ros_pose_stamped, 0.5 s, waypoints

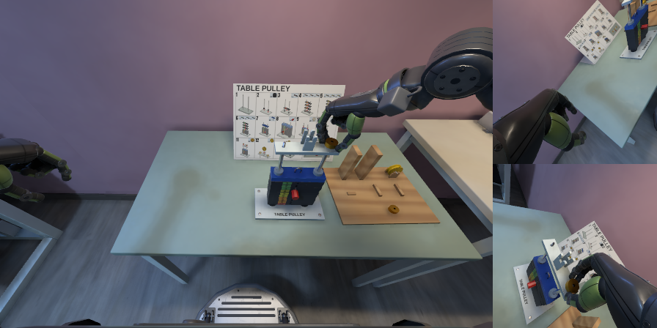R 422 -199 296, -1 0 -100, 81 59 -1, 25, tips 15 26 125, 23 66 125, 6 66 126, -10 40 66, -22 39 59. L 311 396 277, 0 -1 -100, -90 43 -1, 23, tips 15 -20 125, 15 -74 125, 6 -43 74, -10 -40 66, -21 -39 60. Base. Head 0 49. Camera 98 0 585, 66 0 -75, 0 -100 0
right_pose: {position: {x: 0.4223, y: -0.1994, z: 0.2961}, orientation: {x: -0.453, y: -0.892, z: 0.003, w: 0.004}}
right_gripper: {position: 0.0247}
right_thumb: {thumb_x: 0.0146, thumb_y: 0.0260, thumb_z: 0.1248}
right_index: {index_x: 0.0233, index_y: 0.0657, index_z: 0.1253}
right_middle: {middle_x: 0.0059, middle_y: 0.0657, middle_z: 0.1257}
right_ring: {ring_x: -0.0099, ring_y: 0.0403, ring_z: 0.0656}
right_little: {little_x: -0.0217, little_y: 0.0389, little_z: 0.0592}
left_pose: {position: {x: 0.3107, y: 0.3960, z: 0.2766}, orientation: {x: 0.536, y: -0.844, z: 0.006, w: 0.002}}
left_gripper: {position: 0.0232}
left_thumb: {thumb_x: 0.0147, thumb_y: -0.0203, thumb_z: 0.1246}
left_index: {index_x: 0.0150, index_y: -0.0736, index_z: 0.1253}
left_middle: {middle_x: 0.0065, middle_y: -0.0433, middle_z: 0.0741}
left_ring: {ring_x: -0.0097, ring_y: -0.0402, ring_z: 0.0660}
left_little: {little_x: -0.0215, little_y: -0.0387, little_z: 0.0596}
base: {forward: 0.0000, left: 0.0000, turn_left: 0.000}
head: {pan: 0.001, tilt: 0.848}

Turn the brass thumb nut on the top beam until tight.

right_pose: {position: {x: 0.4226, y: -0.1995, z: 0.2956}, orientation: {x: -0.679, y: -0.735, z: 0.003, w: 0.004}}
right_gripper: {position: 0.0058}
right_thumb: {thumb_x: 0.0166, thumb_y: 0.0444, thumb_z: 0.1197}
right_index: {index_x: 0.0226, index_y: 0.0586, index_z: 0.1232}
right_middle: {middle_x: 0.0059, middle_y: 0.0589, middle_z: 0.1225}
right_ring: {ring_x: -0.0099, ring_y: 0.0403, ring_z: 0.0621}
right_little: {little_x: -0.0205, little_y: 0.0388, little_z: 0.0564}
left_pose: {position: {x: 0.3105, y: 0.3959, z: 0.2767}, orientation: {x: 0.536, y: -0.844, z: 0.005, w: 0.002}}
left_gripper: {position: 0.0230}
left_thumb: {thumb_x: 0.0147, thumb_y: -0.0204, thumb_z: 0.1246}
left_index: {index_x: 0.0148, index_y: -0.0741, index_z: 0.1252}
left_middle: {middle_x: 0.0065, middle_y: -0.0434, middle_z: 0.0743}
left_ring: {ring_x: -0.0098, ring_y: -0.0402, ring_z: 0.0654}
left_little: {little_x: -0.0213, little_y: -0.0387, little_z: 0.0596}
